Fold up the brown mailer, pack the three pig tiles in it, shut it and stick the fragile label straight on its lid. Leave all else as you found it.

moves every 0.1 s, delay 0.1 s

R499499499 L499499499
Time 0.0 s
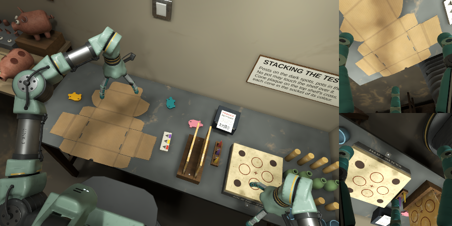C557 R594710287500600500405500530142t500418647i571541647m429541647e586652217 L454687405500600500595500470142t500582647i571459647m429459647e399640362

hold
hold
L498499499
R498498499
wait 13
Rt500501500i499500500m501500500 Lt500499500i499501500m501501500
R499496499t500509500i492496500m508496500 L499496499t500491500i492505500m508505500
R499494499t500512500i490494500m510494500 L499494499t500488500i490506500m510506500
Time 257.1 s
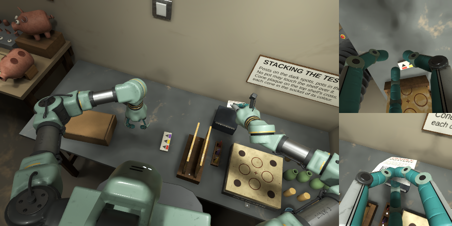C557 R584690383500555584586542472000t500492646i506502646m493504647e625635281 L475716376500600500506500600029t500523647i520489647m481489646e409661352

hold
B500502500
B501509500
B502518500
R495498500 B503528500
B503537501
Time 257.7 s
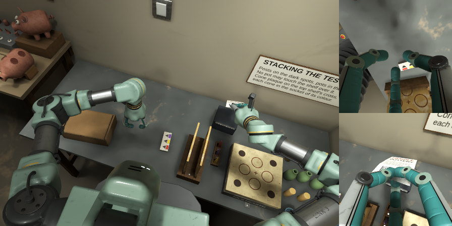C557 R582691384500555584586543472000t500492646i506502646m493504647e621635283 L473716376499600500506500600029t500523647i520489647m481489646e405661353

B504545501
B505552501
B505558500
B505562500
B506565501
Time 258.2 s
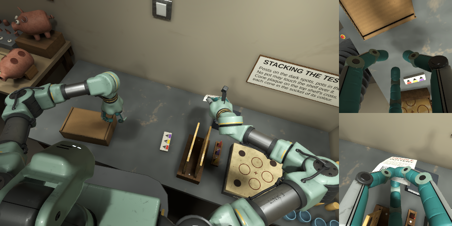C557 R552691393500555584586542472000t500492646i506502646m493504647e590635292 L444716385500600500506500600029t500523647i520489647m481489646e374661362

B506567501
B506568501
B506567501
B506565501
B506561500
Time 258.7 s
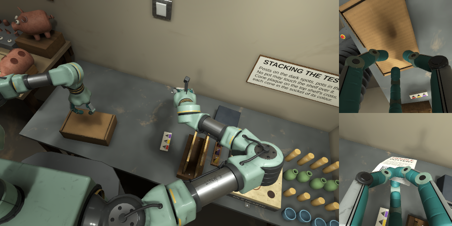C557 R517690403500555584586542472000t500492646i506502646m493504647e555635303 L408716395500600500506500600029t500523647i520489647m481489646e339661372

B506556500
B505550500
B504543501
B503535501
B502526500
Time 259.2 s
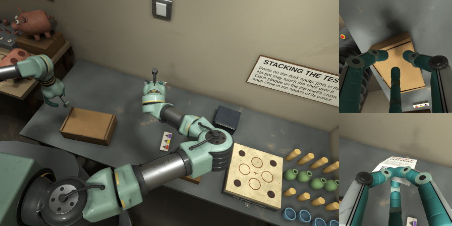C557 R489690412500555583587542472000t500492646i506502646m493504647e530635310 L381716403500600500506500600029t500523647i520489647m481489646e314661379

B501516500
B501507500
hold
hold
hold
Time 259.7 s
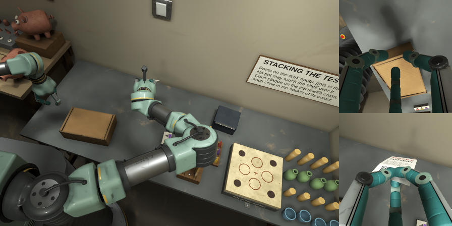C557 R484690413500555584587542472000t500492646i506502646m493504647e526635311 L376716405500600500506500600029t500523647i520489647m481489646e310661381

hold
hold
hold
hold
hold
